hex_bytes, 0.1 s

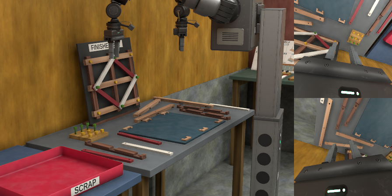R 193 277 2609, 1 100 0, 4 0 -100, 40. L -154 263 2180, 0 100 0, -42 0 -91, 39. Base. Camera 1432, 0 21 98, 100 0 0

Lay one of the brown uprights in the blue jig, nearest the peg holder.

83E8129108017F4720A368568C08D98057FE824A47800800800
